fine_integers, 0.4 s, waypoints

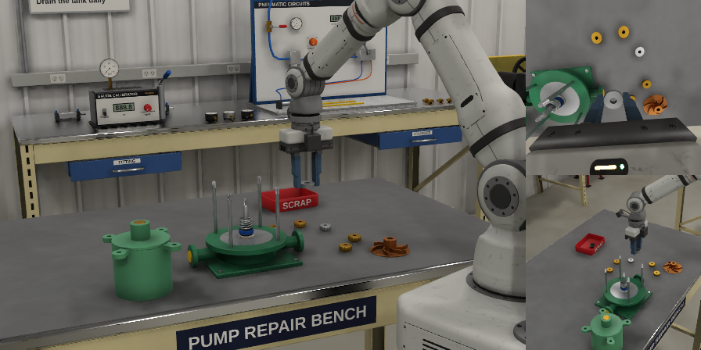R 613 -43 149, 0 -1 -100, -32 -95 1, 35. Camera -557 1069 544, 74 -63 -23, -65 -76 -2
61301,-4287,14922,30897,-5154,-8,3481

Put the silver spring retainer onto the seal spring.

62501,5757,19278,30909,-5377,-88,2366
